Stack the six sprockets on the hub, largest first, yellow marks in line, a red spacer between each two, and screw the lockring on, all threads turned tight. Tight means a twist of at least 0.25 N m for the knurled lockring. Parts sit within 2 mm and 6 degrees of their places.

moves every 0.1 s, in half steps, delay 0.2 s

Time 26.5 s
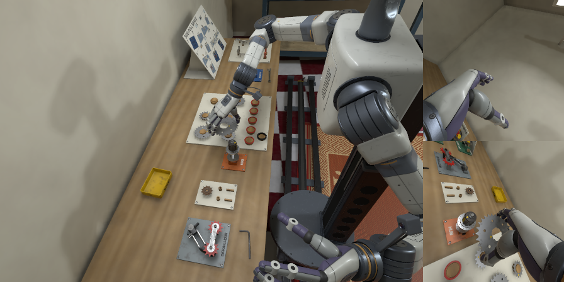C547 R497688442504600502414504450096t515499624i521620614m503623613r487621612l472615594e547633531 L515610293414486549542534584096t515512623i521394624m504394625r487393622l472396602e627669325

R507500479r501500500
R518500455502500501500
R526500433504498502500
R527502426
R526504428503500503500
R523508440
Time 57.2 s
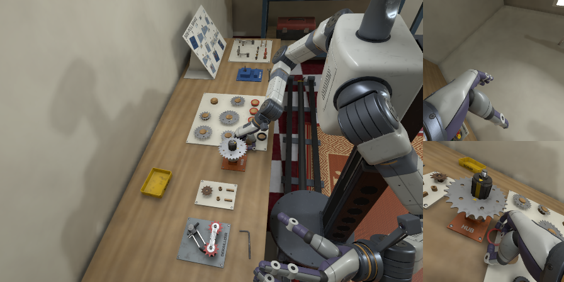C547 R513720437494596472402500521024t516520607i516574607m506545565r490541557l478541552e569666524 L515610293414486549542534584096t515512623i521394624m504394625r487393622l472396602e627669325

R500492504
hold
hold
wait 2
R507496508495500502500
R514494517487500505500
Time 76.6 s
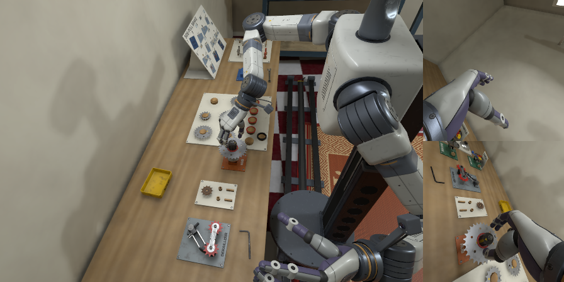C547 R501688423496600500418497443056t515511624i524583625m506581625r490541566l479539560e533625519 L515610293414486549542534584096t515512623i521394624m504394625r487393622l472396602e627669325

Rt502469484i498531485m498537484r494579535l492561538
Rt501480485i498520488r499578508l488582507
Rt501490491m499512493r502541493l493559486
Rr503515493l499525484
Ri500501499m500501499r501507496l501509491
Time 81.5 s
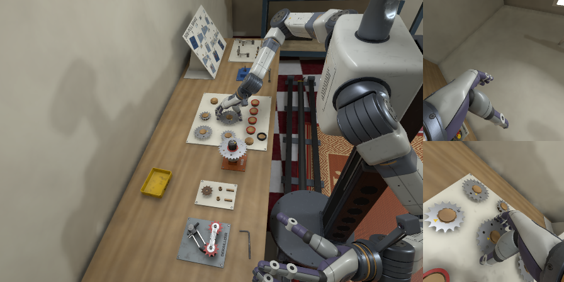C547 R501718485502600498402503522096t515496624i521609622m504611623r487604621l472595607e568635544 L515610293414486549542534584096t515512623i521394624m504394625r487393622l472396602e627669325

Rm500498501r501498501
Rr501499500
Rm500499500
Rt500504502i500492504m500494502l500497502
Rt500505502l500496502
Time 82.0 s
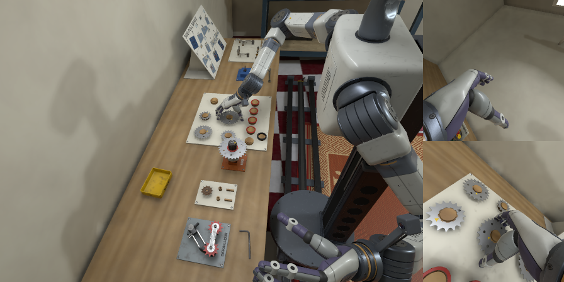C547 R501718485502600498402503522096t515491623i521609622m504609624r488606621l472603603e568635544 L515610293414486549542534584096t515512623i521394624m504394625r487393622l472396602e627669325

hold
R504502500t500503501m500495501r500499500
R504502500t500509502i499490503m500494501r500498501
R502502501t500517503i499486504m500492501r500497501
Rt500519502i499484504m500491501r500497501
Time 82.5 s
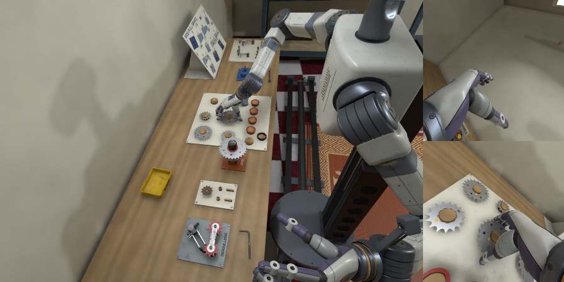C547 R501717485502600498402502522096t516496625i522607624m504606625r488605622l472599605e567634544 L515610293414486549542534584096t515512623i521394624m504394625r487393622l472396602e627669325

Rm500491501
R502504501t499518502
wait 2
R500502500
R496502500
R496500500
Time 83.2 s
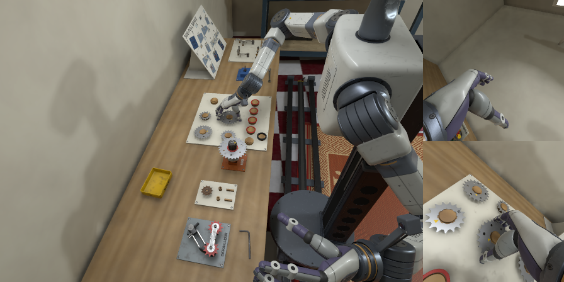C547 R500717485502600498402502522093t516497626i521605625m504605625r488603622l472599605e567635544 L515610293414486549542534584096t515512623i521394624m504394625r487393622l472396602e627669325

hold
R500498500t499520502i500489503m500494500
R500496500
hold
hold
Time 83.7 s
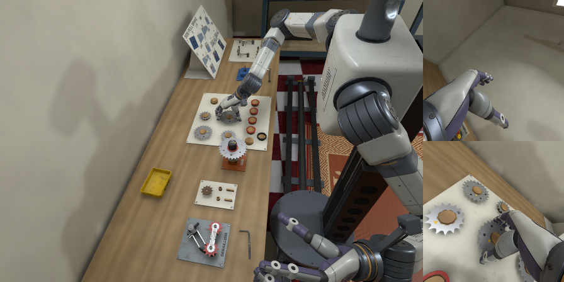C547 R500717485502600498402503522092t515497625i521604625m504604625r488603622l472599605e567634544 L515610293414486549542534584096t515512623i521394624m504394625r487393622l472396602e627669325

hold
R499500502
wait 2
R498500499
R496500498
R498496499
R500490500
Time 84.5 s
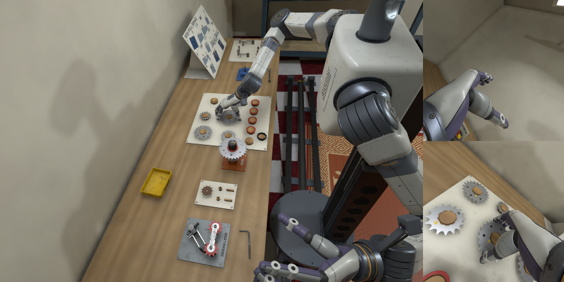C547 R500717485502600498402503522091t515497626i522603625m504604625r488603622l472599605e566634544 L515610293414486549542534584096t515512623i521394624m504394625r487393622l472396602e627669325

R500484500500498500500t500520502i499489503m500492501l500499501
R503484499500494500500t501514501i499488502m500494501l500498501
R502470495498486499500t501506500i499491501m500496500
R501454487497478501500i500496500l500498501
R501448470497470501500t500502499i500501499e500466509
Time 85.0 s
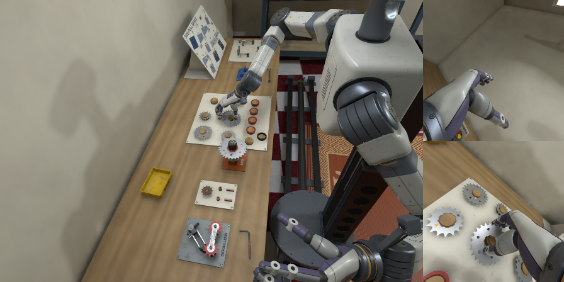C547 R500713484502600498402502519059t515517628i521588629m504595626r488602623l472597606e567632545 L515610293414486549542534584096t515512623i521394624m504394625r487393622l472396602e627669325

R504454451496466500500t499480497i500516497m500496500r500498499e488470501
R503460440496464500500t499485497i500510496r500491499l500497501
R503476460496476498500t500487498m500496500r500490499l500496502
R501490483498490499500t500498499i501497498r500496500l500498501
Rt500504500i500504500m500498500r500496500l500498501
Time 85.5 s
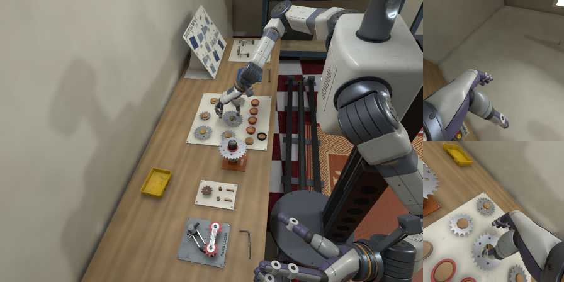C547 R500702474503600495400502493071t515505625i520592627m504591626r488595622l472594607e565626546 L515610293414486549542534584096t515512623i521394624m504394625r487393622l472396602e627669325

Rt500499500i500503500m500499500r500499500
Rt500500499i500497500r500497500
R500500500t500497500i501498500m500502500r500495500
Rt500492500i501505500m500507500r500480494l502488503
Rt500489500i502512499m501513500r501458476l505461495
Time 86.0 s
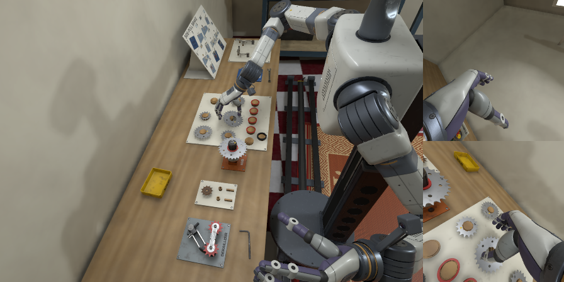C547 R500701474503600495400503491071t515504625i521593626m504589626r488591622l472592608e565626546 L515610293414486549542534584096t515512623i521394624m504394625r487393622l472396602e627669325

Rt501491499i502512498m502514499r502457454l507448472
Rt500491498m502510499r501476457l504465452
Rr500495474l501489462
Rr501500490l500502483
Rr501499496l500502494
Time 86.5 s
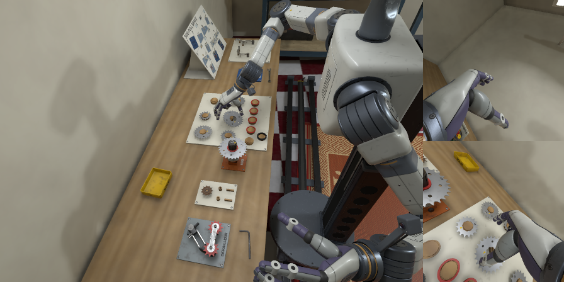C547 R500701474503600495400503491096t515490623i523605624m506605625r489541573l479536571e566626546 L515610293414486549542534584096t515512623i521394624m504394625r487393622l472396602e627669325

Rr501500498
R500496500500502500500t500501500i500499500m500499500r500500499l500501497
R502484501502510501500r500500499
R503478503503522503500t500502501i500498501m500498500
R507488508505530504500
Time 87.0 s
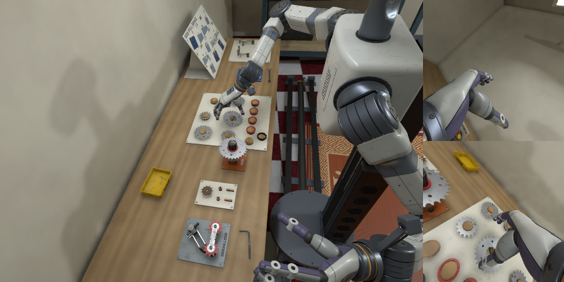C547 R501701474503600495400503492096t515488623i523605624m506606625r490540567l478539560e565626546 L515610293414486549542534584096t515512623i521394624m504394625r487393622l472396602e627669325

R511504514505536504500t500503501i500498501m500497500
R513514519504538506500
R513518519504538506500t500504501i500498500
R516520518506538507500t500501500m500498500e490524489
R514520517506540505500t500502500i500499500
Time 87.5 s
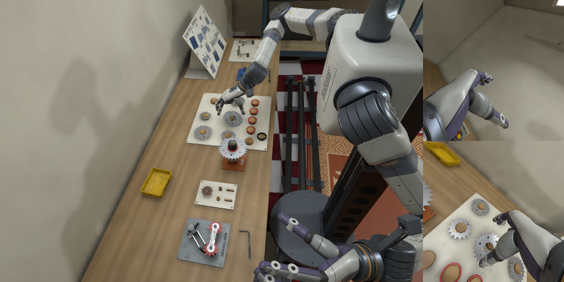C547 R502700476499600498401499517096t515491624i523603625m506602625r490540566l478539559e565629545 L515610293414486549542534584096t515512623i521394624m504394625r487393622l472396602e627669325

R512520517505540504500t500506501i500498501m500496501r500500499
R509520513505538504500t500502500i500499500m500499500r499500500
R508524510505534504500t500505501i500496500m500497500r500500499
R506524507505528504500t500499500i500499500m500500499r500500501
R503516503503516503500m500499500
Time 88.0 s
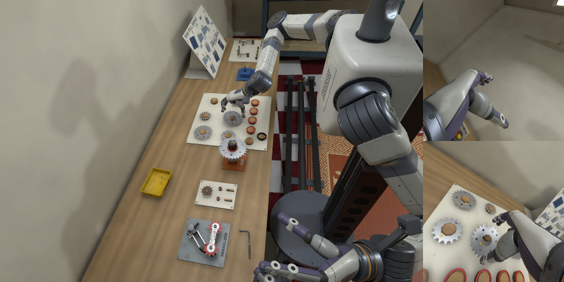C547 R506705481493600504415492552088t515497625i523599626m506599625r490540566l478540559e562638540 L515610293414486549542534584096t515512623i521394624m504394625r487393622l472396602e627669325

Ri500500499
Ri500499500
hold
hold
hold
hold
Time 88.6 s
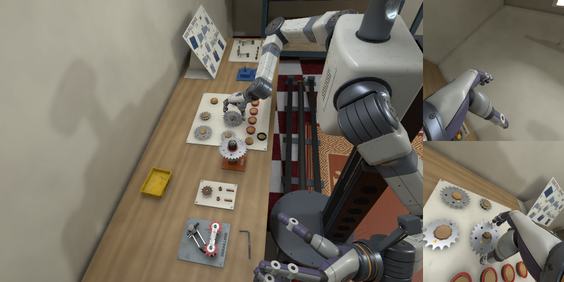C547 R506708482492600506420490560087t515496625i523598626m506598625r490540566l478540559e561641538 L515610293414486549542534584096t515512623i521394624m504394625r487393622l472396602e627669325

R500510500
R500522500
R500524500
R500520500
R500514500
R500514500e496500498
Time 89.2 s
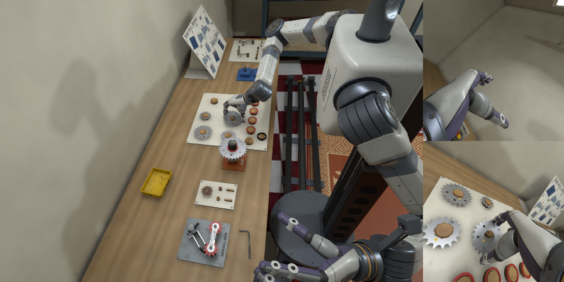C547 R506711482492600506420490560087t515496625i523598626m506598625r490540566l478540559e561642538 L515610293414486549542534584096t515512623i521394624m504394625r487393622l472396602e627669325

R500512500
R499512502
R498508504
R497504503
R496504505
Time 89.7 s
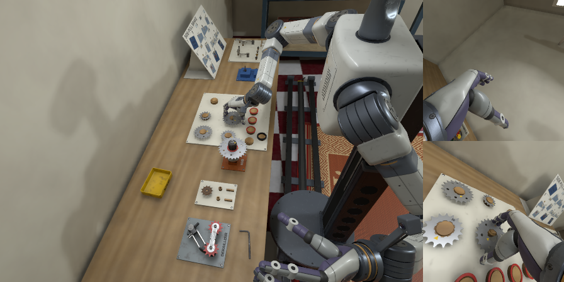C547 R506714482491599506420490559087t515496625i523598626m506597625r490540566l478540559e561643537 L515610293414486549542534584096t515512623i521394624m504394625r487393622l472396602e627669325

R493504506m500501501
R492504507
R495504506
R495502506
R495502506t500502500m500498500r500500499
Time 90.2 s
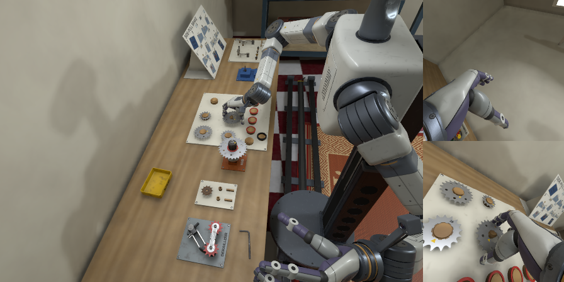C547 R505715483492599506420490559087t515496625i523598626m506598625r490540566l478540559e561643537 L515610293414486549542534584096t515512623i521394624m504394625r487393622l472396602e627669325

R493502506t500507501i500497500m500496500r500500497l501500498
R493502506t500509501m500495500
R493500506t500507501i500497500r500500497l501500497
R494500504t500503500r500500497
R494500504t500500499r500500497l500500498
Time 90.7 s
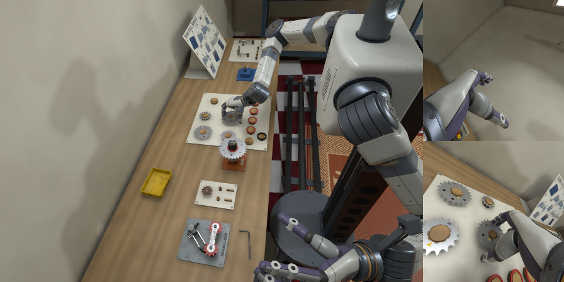C547 R503715484492599506420490559080t515501625i523595626m506596625r490540564l479540558e561642538 L515610293414486549542534584096t515512623i521394624m504394625r487393622l472396602e627669325

R494500504t500498499r500501498l500501498
R496500505t500496500i500502500m500502500l500500499
R496500505m500503500r500501501l500500501
R494500504t500498500r500500502l500499502
R494502504t500499500i500501500r500500502
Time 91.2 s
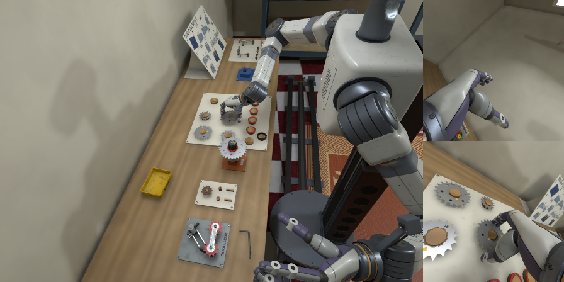C547 R502715485492599506420490560082t515498625i523596626m506595625r490541561l479540555e561642538 L515610293414486549542534584096t515512623i521394624m504394625r487393622l472396602e627669325

R494502504t500503500i500497500m500496500r500500502l500500502
R496500505t500499500i500501500m500501500
R497496503t500497500r500500502l500500502
R497492501m500503500r500500502
R501484498
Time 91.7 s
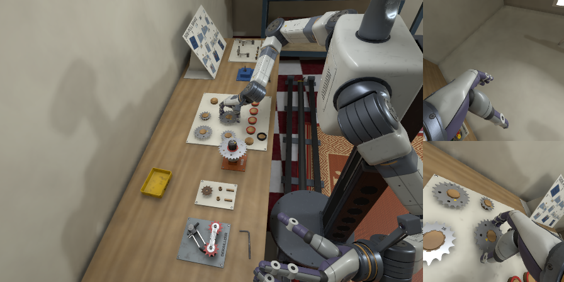C547 R501715486492600506420490560085t515497625i523597626m506596625r490541564l478540558e561641538 L515610293414486549542534584096t515512623i521394624m504394625r487393622l472396602e627669325

R503474499l501500501
R503464499r500499501e497478507
R501458498
R500470500
hold
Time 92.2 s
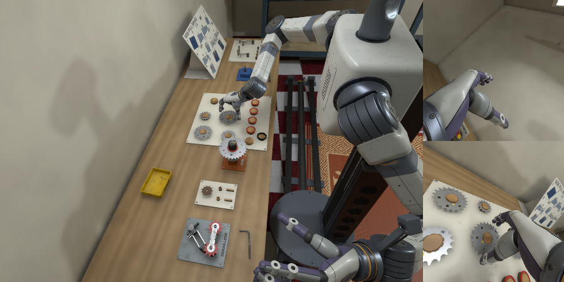C547 R501707486492599506420490559087t515495625i523598626m506597625r490540566l479539560e561638540 L515610293414486549542534584096t515512623i521394624m504394625r487393622l472396602e627669325

hold
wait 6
Rt500499499i500502499m500501500
Rt500492498i500511496m500506498r499500505l500499501
Rt499482493i499518492m499515494r498510529l501498513
Rt500476488i498524486m498524489r496544547l497519540
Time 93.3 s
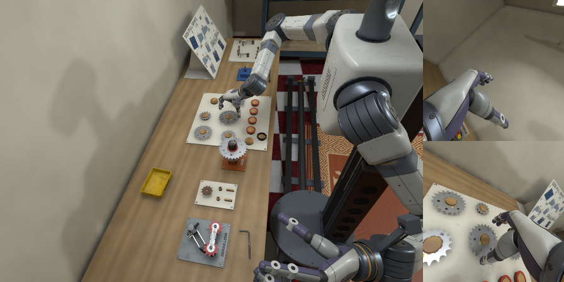C547 R501706486492600506420490560088t515495625i523598625m506598625r490540566l479539560e561637540 L515610293414486549542534584096t515512623i521394624m504394625r487393622l472396602e627669325

Rt500478486i498521486m498522488r497583532l492562539
Rt500487489r500571509l489581509
Rt500494493m499509493r501544490l491562483
Ri500502498r501516492l498528480
Rr500508495
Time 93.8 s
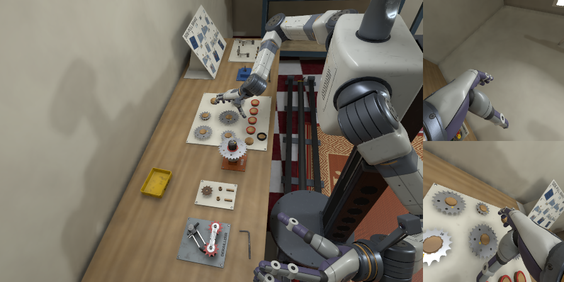C547 R501706486492600506420490560096t514465608i521629608m504626611r487619611l470609598e561637540 L515610293414486549542534584096t515512623i521394624m504394625r487393622l472396602e627669325

R500494500499498497500t500501501i500498501m500499501r500502499l502501498
R500484500497494497500t500504503i500496503m500497502
R501480498495492496500t500501501i500499500m500499500r500497503l501499501
R504490495494488493500t500506505i500497502m500498501
R505504494494488493500t500502503i500499502m500499502r500496503l500499501
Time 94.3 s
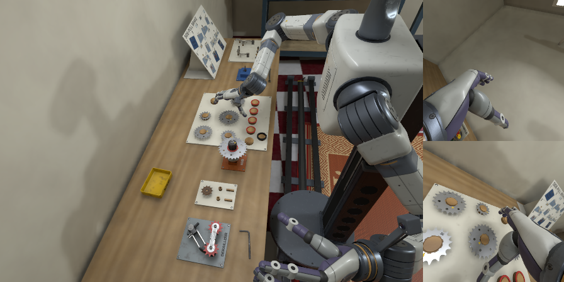C547 R501704486493600504419492558096t515466608i521627609m504628610r488630606l470622588e562635541 L515610293414486549542534584096t515512623i521394624m504394625r487393622l472396602e627669325

R504516495496488494500t500503502i500499501m500499501
R503522497496488494500t500499499i500498502m500497503r500496503l500499501
R501522498495488491500t500502501i500499500m500500501
R501522498495488491500t500503502i500498501m500499500r500497503l501500500
R500522500494488493500t500500501i500497503m500495504r500497502l500499501
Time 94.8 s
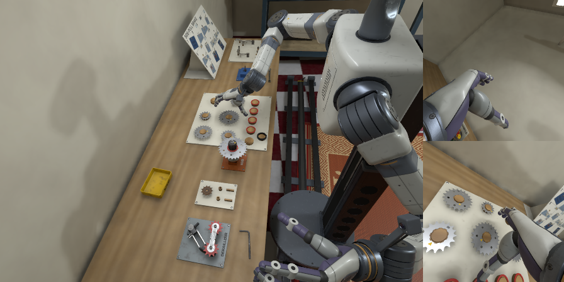C547 R502706484499600500413499549096t515469611i521625611m504626612r488624610l471618591e564635542 L515610293414486549542534584096t515512623i521394624m504394625r487393622l472396602e627669325

R499518502495490496500t500502502
Rt500502502i500497503m500496504
Rt500503502i500498501m500499500
Rt500510505i500494503m500497501
Rt500500499i500499501m500499501
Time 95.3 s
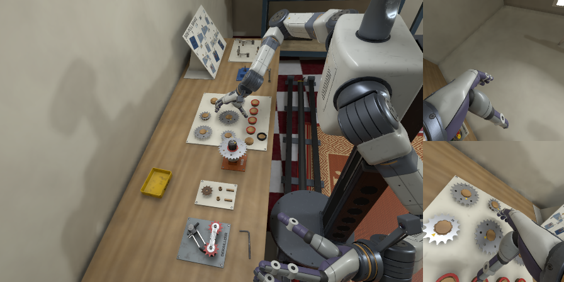C547 R502710484504600497409505542096t515473615i521621614m504621616r488621613l471617593e565634543 L515610293414486549542534584096t515512623i521394624m504394625r487393622l472396602e627669325

Rt500503501i500497501m500498501
Rt500496498i500502500m500501500
hold
hold
hold
R496516500
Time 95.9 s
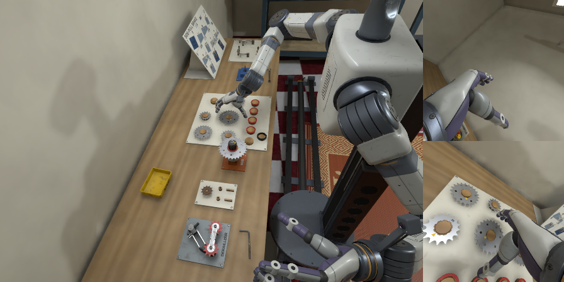C547 R502710484504600497409505542096t515474615i521620616m504620617r488621613l471617593e565635543 L515610293414486549542534584096t515512623i521394624m504394625r487393622l472396602e627669325

R492532503
R494540504
R497532503e494510493
R500520500e494504495
hold
R505502498
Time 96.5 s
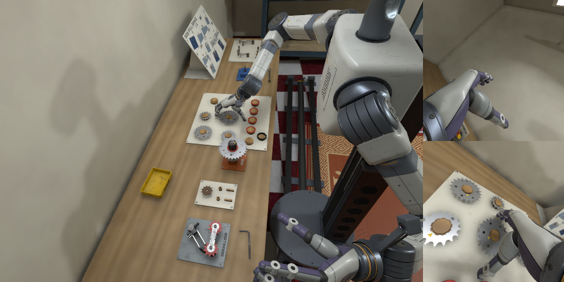C547 R501717485504600497409505542096t515474615i521620616m504620617r488621613l471617593e564637542 L515610293414486549542534584096t515512623i521394624m504394625r487393622l472396602e627669325

R508500497
Rt500507505i500486508m500488508r500489507l501489509
Rt500512507i500485508
Ri500489505m500487506r500489507l501489508
Ri500501499m500501499r500489503l500488507
